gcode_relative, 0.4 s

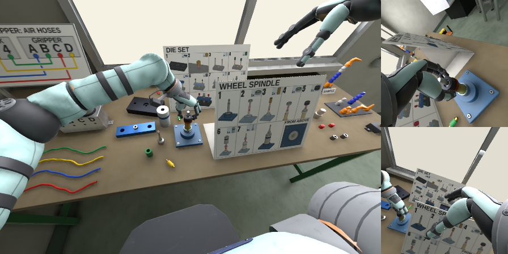R 379 -312 386, 12 46 -88, 97 -26 0, 81, tips 13 -10 103, 18 89 104, 3 90 105. L 471 -114 128, 1 1 -100, 23 97 1, 35, tips 12 -16 104, 20 -63 105, 6 -63 105. Base. Head -15 44. Camera 148 -23 492, 59 -19 -79, -26 -96 4

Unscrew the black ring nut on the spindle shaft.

T1 G91 G1 X0.1 Y-0.5 Z-0.2
T2 G91 G1 X-0.1 Y-0.6 Z0.7 A-0.4 B0.1 C-21.8 S23.0
T2 M100 (thumb) -0.2 -6.2 0.0
T2 M100 (index) 0.0 6.1 0.0
T2 M100 (middle) 0.0 7.2 0.0
